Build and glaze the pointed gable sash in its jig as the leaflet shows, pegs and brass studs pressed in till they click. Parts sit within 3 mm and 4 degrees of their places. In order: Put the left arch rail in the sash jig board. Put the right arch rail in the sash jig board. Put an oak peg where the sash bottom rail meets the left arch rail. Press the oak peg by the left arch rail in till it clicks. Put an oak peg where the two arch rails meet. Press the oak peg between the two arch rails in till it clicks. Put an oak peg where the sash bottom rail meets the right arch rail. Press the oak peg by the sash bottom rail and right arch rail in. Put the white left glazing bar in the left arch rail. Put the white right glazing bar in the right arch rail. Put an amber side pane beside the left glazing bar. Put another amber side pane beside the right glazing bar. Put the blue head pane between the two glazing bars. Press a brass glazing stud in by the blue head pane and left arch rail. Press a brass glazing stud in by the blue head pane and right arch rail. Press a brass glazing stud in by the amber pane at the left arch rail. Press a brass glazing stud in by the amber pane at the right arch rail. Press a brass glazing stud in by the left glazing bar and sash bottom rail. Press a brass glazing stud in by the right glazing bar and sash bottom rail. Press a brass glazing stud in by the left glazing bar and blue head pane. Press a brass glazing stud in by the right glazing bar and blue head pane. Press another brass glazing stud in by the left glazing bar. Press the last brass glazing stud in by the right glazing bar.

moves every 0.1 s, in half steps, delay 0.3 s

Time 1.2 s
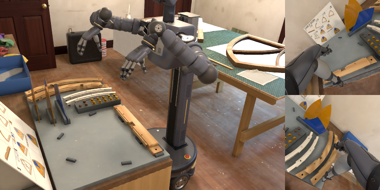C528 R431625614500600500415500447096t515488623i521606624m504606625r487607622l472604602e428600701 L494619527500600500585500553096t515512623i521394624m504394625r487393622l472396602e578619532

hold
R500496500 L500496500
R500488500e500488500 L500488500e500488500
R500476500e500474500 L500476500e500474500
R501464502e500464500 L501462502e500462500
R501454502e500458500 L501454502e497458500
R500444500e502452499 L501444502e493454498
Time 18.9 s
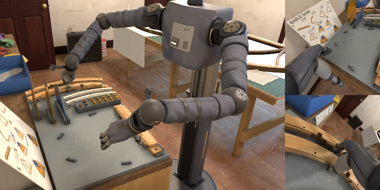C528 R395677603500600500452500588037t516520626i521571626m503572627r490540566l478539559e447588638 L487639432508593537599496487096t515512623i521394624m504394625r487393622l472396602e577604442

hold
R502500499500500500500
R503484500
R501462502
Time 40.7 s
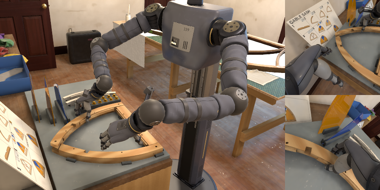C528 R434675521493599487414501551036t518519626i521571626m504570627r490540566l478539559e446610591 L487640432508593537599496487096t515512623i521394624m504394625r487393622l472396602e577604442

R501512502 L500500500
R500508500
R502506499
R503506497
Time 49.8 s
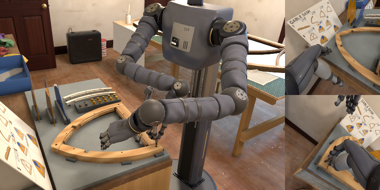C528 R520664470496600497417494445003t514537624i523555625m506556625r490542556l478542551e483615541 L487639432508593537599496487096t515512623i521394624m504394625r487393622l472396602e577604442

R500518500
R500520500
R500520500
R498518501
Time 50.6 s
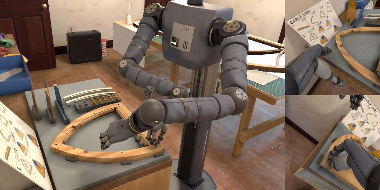C528 R519670470496600496417494445003t514537624i523554625m505555624r490543556l478542551e486620544 L487639432508593537599496487096t515512623i521394624m504394625r487393622l472396602e577604442

Rt501510497i499494498m500495498
Rt500501500i500500501m500499500
Rt500499500i500502500m500502500
Rt500497500i500503500m500503500
Rt500497500i500504500m500504500
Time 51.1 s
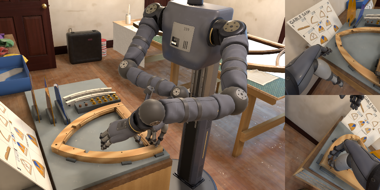C528 R519671470496600496417494445004t514536624i524554625m505555624r490543556l478542551e486622544 L487639432508593537599496487096t515512623i521394624m504394625r487393622l472396602e577604442

Rt501493499i500509499m500509500r500499502l500499501
Rt501483499i500517499m500516500r500497503l500500503
Rt502480499r500498506l500499504
Rt501482499i500511500m501509500r500499504l501497504
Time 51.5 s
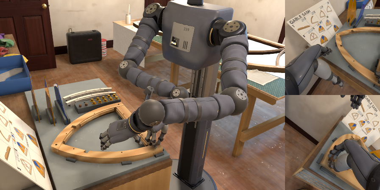C528 R519672470496600497416495445010t513533624i524558626m505559625r490543556l478542551e486622545 L487640432508593537599496487096t515512623i521394624m504394625r487393622l472396602e577604442

Rt501495501m501504501r500500503l501498505
Rt500503501r500500502
Rr500500502
Rr500500502l500500502
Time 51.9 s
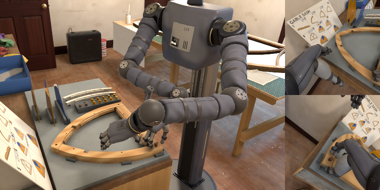C528 R519672471496600497417495445044t515515623i524574625m506574625r490540561l478540555e486622545 L487639432508593537599496487096t515512623i521394624m504394625r487393622l472396602e577604442

Rr500500502
Rr500500502
Rr500500502
R500498500
R500496500
R500488500
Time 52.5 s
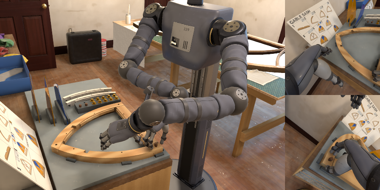C528 R519672470496600497417495445043t515518624i524575625m506575626r490540565l478539560e486622545 L487639432508593537599496487096t515512623i521394624m504394625r487393622l472396602e577604442

R500478500
R492476497502500499500
R480482489503500497500
R470490481505500496500
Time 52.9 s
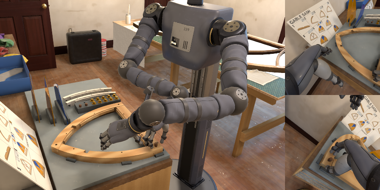C528 R519670470496600497417494445043t515518624i524575625m506575626r490540566l478539560e486622544 L487639432508593537599496487096t515512623i521394624m504394625r487393622l472396602e577604442

R467492481505500493500
R474496485
R488502492
R499510498500500500500
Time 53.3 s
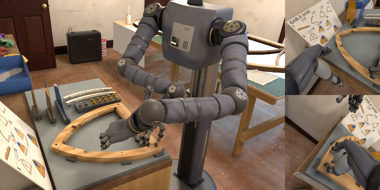C528 R515667468498600499417498445043t515518624i524575625m506575626r490540566l478539560e484620544 L487639432508593537599496487096t515512623i521394624m504394625r487393622l472396602e577604442

R501514502
R500518503
R497522503
R495528504
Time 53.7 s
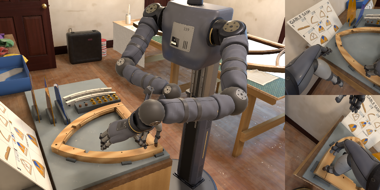C528 R513668466500600500416500445043t515518624i524575625m506575626r490540566l478539560e483619544 L487639432508593537599496487096t515512623i521394624m504394625r487393622l472396602e577604442

R495534504t498501500
R495530504
hold
hold
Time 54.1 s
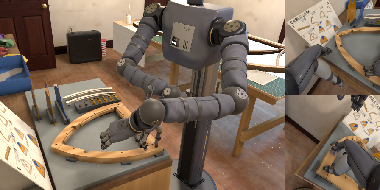C528 R513669466501600499417500445043t516518624i524575625m506575626r490540566l478539560e484620544 L487639432508593537599496487096t515512623i521394624m504394625r487393622l472396602e577604442

Rt498501501
hold
R493518504t499507501i500493501m500495500e497500500
R491500505t499509501i500490501e493494498
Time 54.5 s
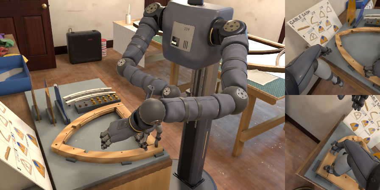C528 R513670466502600499417501445042t516519624i524575625m506575626r490540566l478539560e484620545 L487639432508593536599496487096t515512623i521394624m504394625r487393622l472396602e577604442

R475482519500506506500t499509500i500495500m500494500e478494508
R450468543500512506500t499506500i500495500m500494500e455496528
R429468567500516503500t500502499i500497499m500498499e438498548
R412482582500520503500t501508498i499493499m500496499r500500498l501500499e431504567
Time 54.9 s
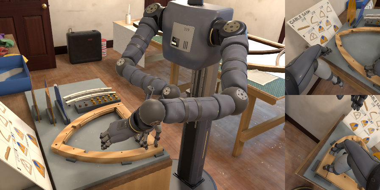C528 R512669467501600500416501445031t515524625i524568626m506571626r490540566l478539560e483620544 L487640432508593537599496487096t515512623i521394624m504394625r487393622l472396602e577604442

R404494588500522503500t500501500i500499500m500498500r501500500l501500500e431506579
R403500590500522503500i500501500r500500501e434504586
R402500588501522502500r500500501e440498589
R402500588501522502500e445494593
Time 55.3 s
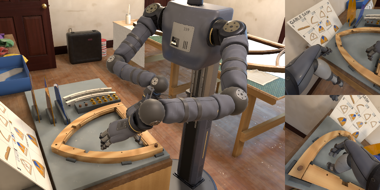C528 R496664482499600500410499457019t515530623i523563625m506567625r490540565l479539559e471620554 L487639432508593537599496487096t515512623i521394624m504394625r487393622l472396602e577604442

R403500590501524502500e451492596
R403500590500524503500e456486596
R402500588500522503500e460480598
R402500588501522502500e466476598
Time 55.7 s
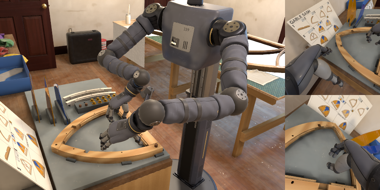C528 R475664500498600500404498472022t515528624i524565625m506565625r490540566l479539560e458620573 L487639432508593537599496487096t515512623i521394624m504394625r487393622l472396602e577604442

R403500590501524502500e475472596
R404498588498524501500e482470595
R404498588498522501500e486466594
R402500588500522503500e491464587
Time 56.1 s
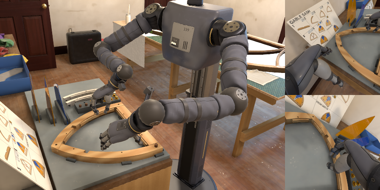C528 R454664520496600500401496489022t515528624i524565625m506565625r490540566l479539560e450616595 L487640432508593537599496487096t515512623i521394624m504394625r487393622l472396602e577604442

R412508579501520502500e496468572
R430526563501516502500e503482553
R456538541501510502500e506496529
R482542516
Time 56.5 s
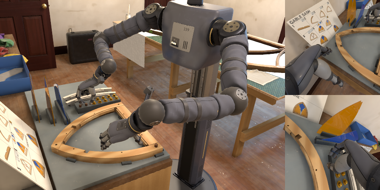C528 R433664539495600500400495505022t515528624i524565625m506565625r490540566l479539560e447608615 L487639432508593537599496487096t515512623i521394624m504394625r487393622l472396602e577604442

R497532503
R502514499498500501500
hold
R501504502
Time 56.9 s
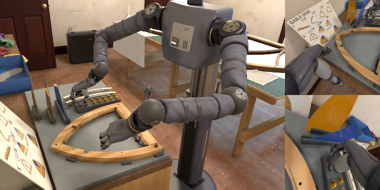C528 R426670546495600501401495511022t515528624i524565625m506565625r490540566l479539560e448607622 L487639432508593537599496487096t515512623i521394624m504394625r487393622l472396602e577604442

hold
Rt500505500i500496500m500495500
R500506500
Rt500505500i500496500m500495500
Rt500506500i500496500m500495500
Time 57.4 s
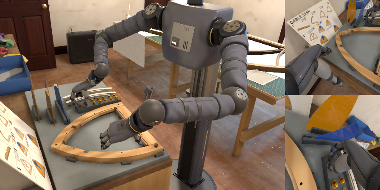C528 R426672546495600500401495511022t515529624i524565625m506565625r490540566l479539560e448607622 L487639432508593537599496487096t515512623i521394624m504394625r487393622l472396602e577604442

Rt501506500i500496500m500495500
Rt501507500i500495500m500495500
Rt501508499i500495500m500494500
Rt500509499i500495500m500500499
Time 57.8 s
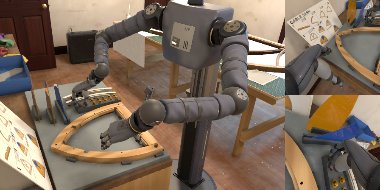C528 R426672546495600500401495511014t514531625i524561625m506560625r490540566l479539560e448607622 L487639432508593537599497487096t515512623i521394624m504394625r487393622l472396602e577604442

R498506501t500504499i500495500
R498502501t501509497i499498499m500496498
R498496501t502517494i498495497m499490496r500500497l500500498
R498488501t503524491i497491496m499487495l500500497
